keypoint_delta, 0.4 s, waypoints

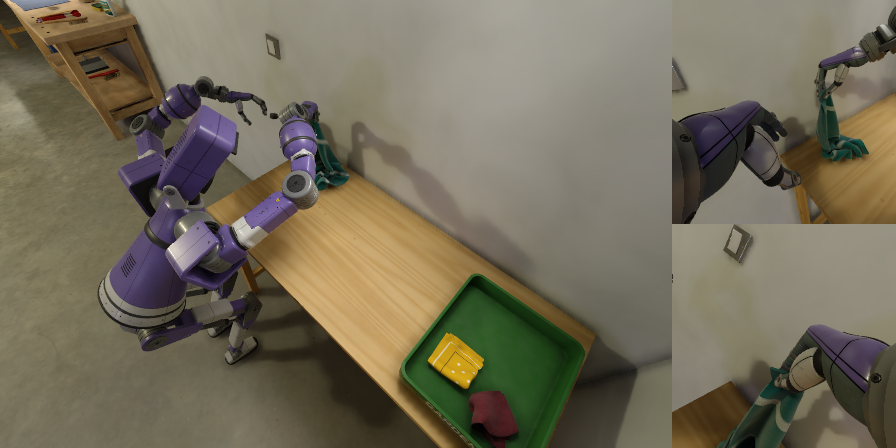R -85 716 1079, 13 91 38, 31 -40 86, 0, tips 15 38 125, 16 55 126, 4 49 126, -13 47 122. L -313 742 1143, 49 83 -25, -82 34 -46, 61, tips 15 -9 124, 21 -85 125, 4 -85 125, -13 -85 122. Base. Camera 1778, 3 79 61, 100 -3 0

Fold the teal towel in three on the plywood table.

R507413450497493520493490520t503530487i503481493m501490495r500500500 L507484493522476464515483494t500502500i500499500m500499500r500499500 B500500500
